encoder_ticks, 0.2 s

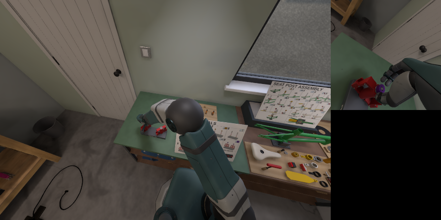R joints -62 43 104 -5 -16, 336 533 133, 17 -4 -99, 26 97 1, 26, tips 15 26 125, 24 67 125, 6 68 125. Torso joints 713. Base. Head 25 52. Camera 8 205 858, 56 26 -79, 42 -91 0
1341,2540,3229,1986,1866,26,15,26,125,24,67,125,6,68,125,713,0,0,2048,2332,2640

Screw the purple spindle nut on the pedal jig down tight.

1332,2539,3246,1949,1733,26,15,26,124,24,68,125,6,68,125,713,0,0,2048,2332,2640
